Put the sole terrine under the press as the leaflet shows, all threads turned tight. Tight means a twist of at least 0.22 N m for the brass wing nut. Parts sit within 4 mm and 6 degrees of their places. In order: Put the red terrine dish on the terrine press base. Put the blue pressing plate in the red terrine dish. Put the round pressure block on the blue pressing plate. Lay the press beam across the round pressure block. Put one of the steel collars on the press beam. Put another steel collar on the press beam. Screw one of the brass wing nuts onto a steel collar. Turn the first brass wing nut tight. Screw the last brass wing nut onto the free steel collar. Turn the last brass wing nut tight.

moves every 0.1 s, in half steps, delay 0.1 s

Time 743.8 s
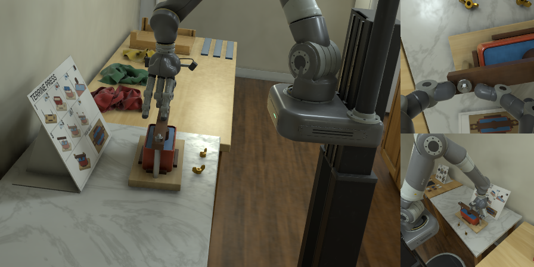C522 R489661710507600498475500403033t500469658i530610668m500526660r470609668e554523712

Ri500515489r500513491
Rr500509493
Rr500506495
R500496500t500501500
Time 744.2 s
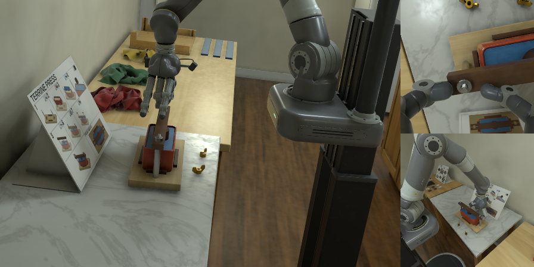C522 R489661710507600498475500403037t500468658i530624657m500529660r470621660e554523712

R501484499
R503470500r500505496
R516464501499492501500
R530466500499484501500
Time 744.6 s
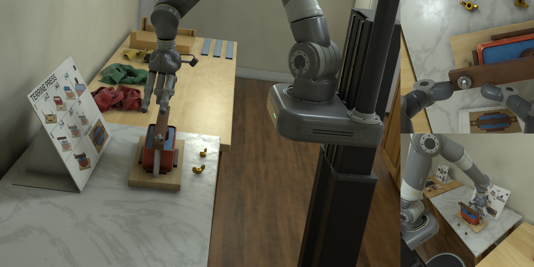C522 R490656710506600498478500402037t500469658i530624657m500529660r470624658e558520710

R544486502499474501500r500501499
R555514504499466501500
R561542504497454503500
R564558503497440503500
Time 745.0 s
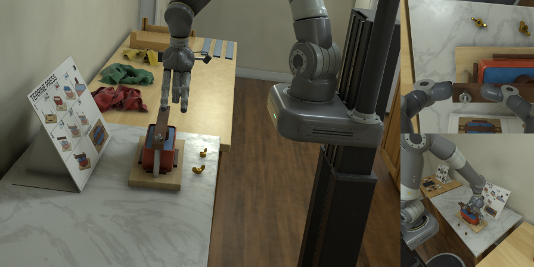C522 R502658711505600499505499400036t500469658i530624657m500529660r470625657e566516709

R563564495499434504500e507512531
R563568484499432504500
R559570472499432504500
R555570466500436506500
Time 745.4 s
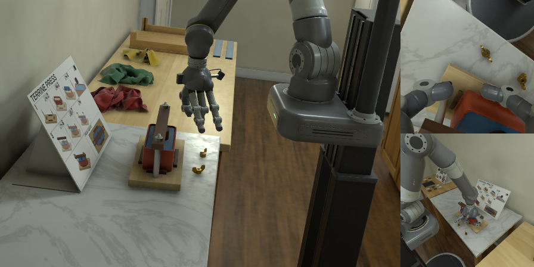C522 R516673707502600499555498417037t500469658i530624657m500529660r470625657e565520715

R548566467502448504500
R540558474501462501500
R522544485500478500500
R510530495500490500500
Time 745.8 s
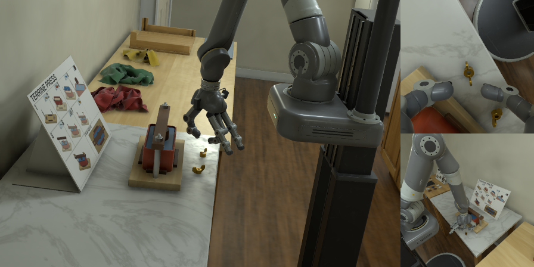C522 R524687702500600500578500438037t500469658i530624657m500529660r470625657e554524714

R503514500
hold
hold
hold
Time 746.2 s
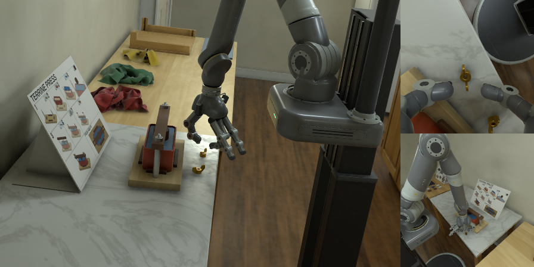C522 R524688701500600500579500439037t500469658i530624657m500529660r470625657e551525714

R499520501t500504500m500496500
R499538501t500505500m500495500
R497536500m500495500
R500524500t500503500m500495500
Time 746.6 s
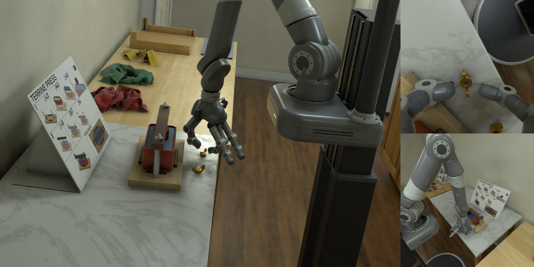C522 R524695702500600500579500439028t500473658i530624657m500525660r470625657e543529711

R503512500t500503500m500495500
Rm500495500
Rt500503500m500495500
Rt500504500m500495500
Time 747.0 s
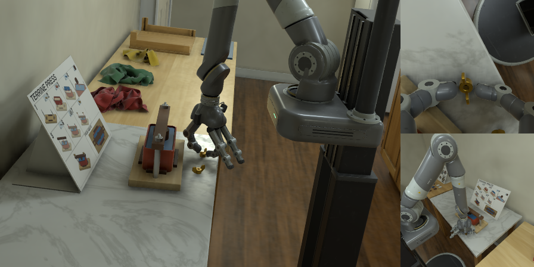C522 R524696702500600500579500439020t500475658i530624657m500519660r470625657e540530709

Rt500504500m500495500
Rt500504500m500495500
Rt500504500m500495500
Rt500500499m500499499
